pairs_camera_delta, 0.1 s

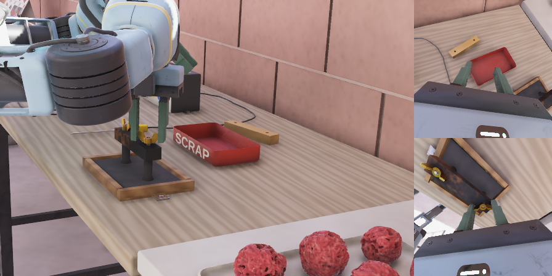R -102 -7 1159, -4 96 28, 99 8 -14, 37. L -40 -157 1427, 67 74 11, -14 27 -95, 50. Base. Camera 415, 4 -96 -28

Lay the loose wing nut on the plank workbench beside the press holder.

R: position x=+0 y=-3 z=-1 rotation rx=+0.0 ry=+0.1 rz=+0.0 grip=-37 | L: position x=+0 y=+0 z=+0 | base forward=+0 left=+0 turn_left=+0.0
